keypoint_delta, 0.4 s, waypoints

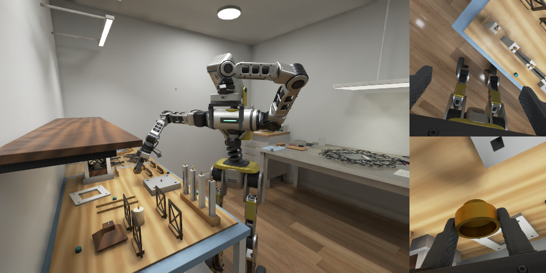R -412 380 1070, -44 88 -17, 35 -1 -94, 49. L 82 80 732, 0 100 0, -89 0 45, 110. Base. Camera 486, 0 17 99, 100 1 0

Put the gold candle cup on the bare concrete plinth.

R597492447532501555463503568 L500500500 B500500500
